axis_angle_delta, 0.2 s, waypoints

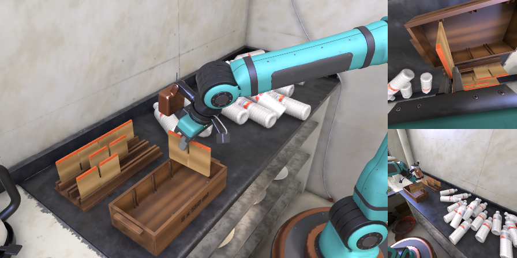R 566 219 163, 41 -9 -91, 23 97 0, 5. Camera 265 850 676, 33 -76 -55, -91 -41 1

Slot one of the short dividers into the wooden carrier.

position: 0.0 -0.1 -2.3; rotation: -0.11 0.11 -0.99 0.4; gripper: 0.0
